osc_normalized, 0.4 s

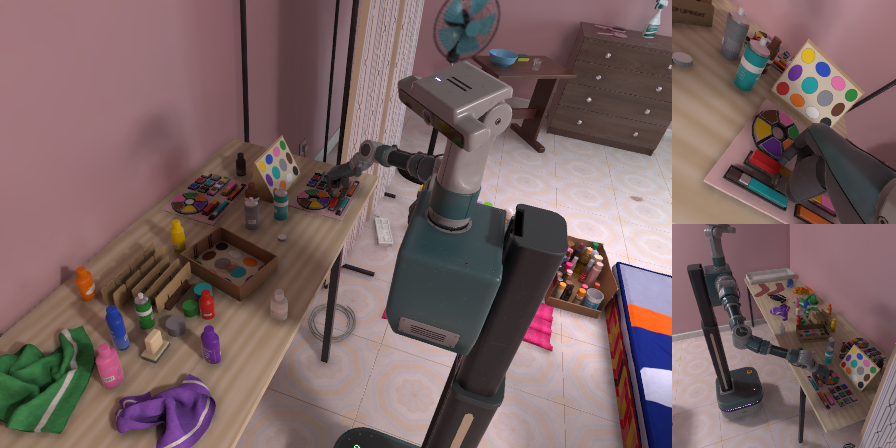R 435 -647 38, 0 1 -100, 100 -2 0, 5, tips 15 32 124, 16 59 125, 7 45 65, -10 42 58, -22 41 52. Base. Camera 56 688 988, 21 -76 -61, -94 -33 9

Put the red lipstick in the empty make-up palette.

[0.003, 0.004, -0.019, 0.002, 0.001, 0.014, 1.00, 0.000, 0.000, 0.000, 0.000, 0.000, 0.000, 0.000, 0.000, 0.000, 0.000, 0.000, 0.000, 0.000, 0.000, 0.000, 0.000, 0.000, 0.000]
